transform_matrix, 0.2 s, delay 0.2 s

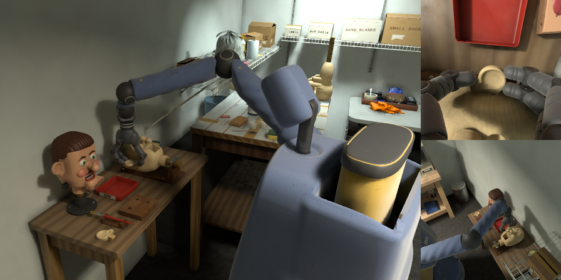R 864 -54 76, 0 0 -100, 96 29 -1, 42, tips 0 -35 160, 15 28 160, -15 30 160. Base. Camera -249 813 813, 55 -73 -41, -79 -62 3
matrix: -0.285 0.958 -0.005 0.864 0.958 0.285 -0.003 -0.054 -0.001 -0.006 -1.000 0.076; gripper: 0.042; thumb: 0.000 -0.035 0.160; index: 0.015 0.028 0.160; middle: -0.015 0.030 0.160
base: 0.000 0.000 0.000

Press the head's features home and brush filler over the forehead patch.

matrix: -0.289 0.957 -0.007 0.864 0.957 0.289 -0.001 -0.049 0.001 -0.007 -1.000 0.075; gripper: 0.049; thumb: 0.000 -0.037 0.164; index: 0.015 0.034 0.161; middle: -0.015 0.035 0.162
